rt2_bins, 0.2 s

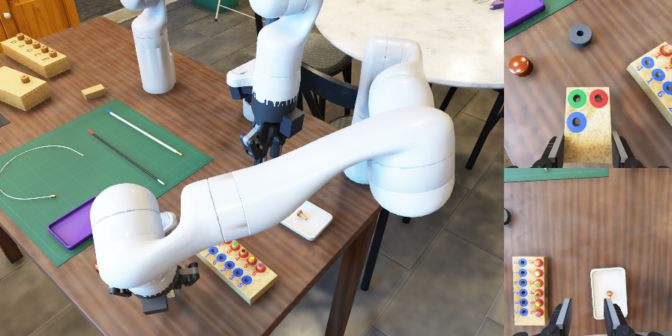R 314 223 978, -1 -7 -100, -99 17 0, 34. L 591 191 866, -27 -30 -92, -73 69 0, 44. Camera 843 554 1507, -61 -42 -67, -57 82 0

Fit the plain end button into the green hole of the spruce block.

0 113 145 101 128 128 128 155 106 124 141 128 128 128 153
